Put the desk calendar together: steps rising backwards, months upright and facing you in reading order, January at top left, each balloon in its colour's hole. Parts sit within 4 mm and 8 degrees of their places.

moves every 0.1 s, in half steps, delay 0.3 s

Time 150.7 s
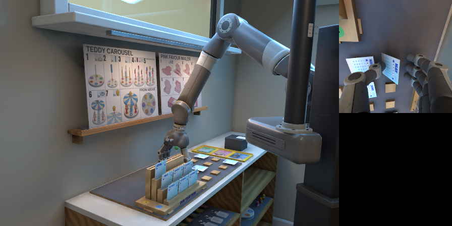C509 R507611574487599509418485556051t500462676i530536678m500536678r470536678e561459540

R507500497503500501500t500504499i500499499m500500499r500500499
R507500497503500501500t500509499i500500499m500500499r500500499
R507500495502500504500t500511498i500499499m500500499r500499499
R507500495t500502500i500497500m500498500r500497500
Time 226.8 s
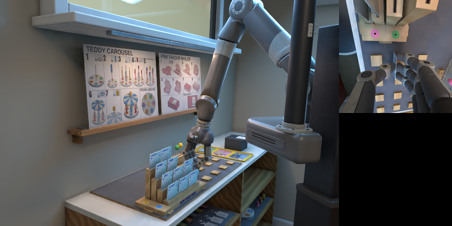C509 R532603557487599509418484555001t500487676i530511678m500511678r470511678e570442530

R498504501t500498500i500502500
R497508503t500497500i500503500m500502500r500502500
R495510504m500502500r500502500
R492512506t500496500i500503500m500503500r500504500
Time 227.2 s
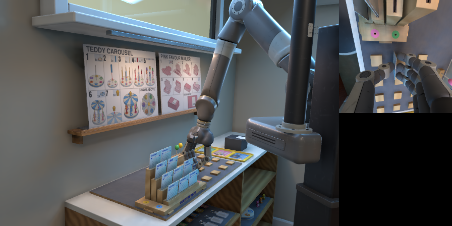C509 R532603557487599509418484555005t500485676i530513678m500514678r470513678e570443531

R488516507502500504500m500503500r500503500
R489520509t500496500i500504500m500504500r500504500
R489522509503500503500t500497500
R490518507504500505500t500496500i500504500m500504500r500504500
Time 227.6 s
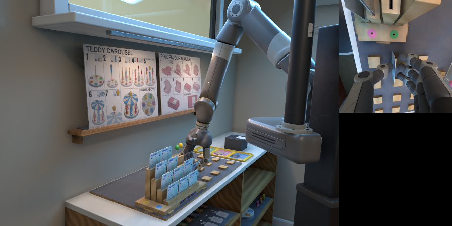C509 R530606559486599509418483555012t500481676i530516678m500516678r470517678e568445532

R491512504504500505500
R493506505t500495500i500505500m500505500r500505500
R495502504500500500500
R495500504t500494500i500506500m500506500r500506500
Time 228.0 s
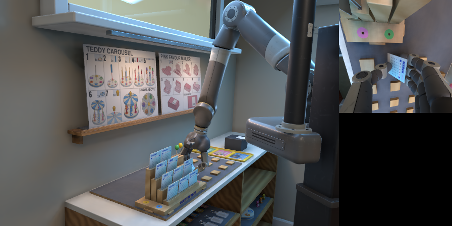C509 R528610560483598511419480555020t500478676i530520678m500521678r470521678e564449533

R495500504499500498500t500494500
R494500502t500491500i500506500m500506500r500506500
R493498503499500498500t500492500
R493498505497500499500t500492500i500506500m500506500r500506500
